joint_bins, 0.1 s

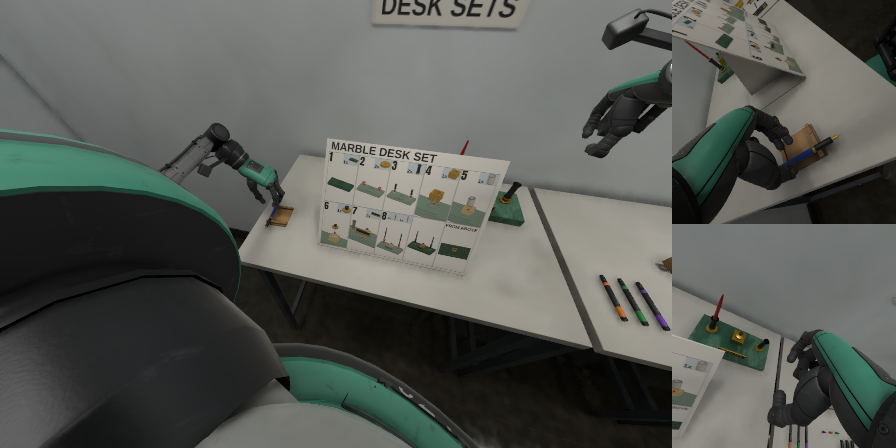R joints 68 13 -32 76 28 -95 23, 629 -110 334, 0 -1 -100, 100 9 0, 26, tips 16 18 107, 16 76 108, 6 43 75, -10 40 66, -22 39 60. L joints 0 57 14 72 92 -89 -88, 365 517 67, -1 0 -100, -41 91 0, 24, tips 15 -27 125, 24 -66 126, 6 -66 125, -10 -40 66, -22 -40 59. Torso joints 360. Base. Head 35 49. Camera 76 45 563, 52 38 -77, 57 -82 -2

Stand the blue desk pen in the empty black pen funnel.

128 128 128 128 128 128 128 71 128 128 128 128 128 128 128 128 128 128 128 128 128 128 128 132 126 123 125 126 129 125 65 128 128 128 128 128 128 128 128 128 128 128 128 128 128 128 128 128 128 128 128 128
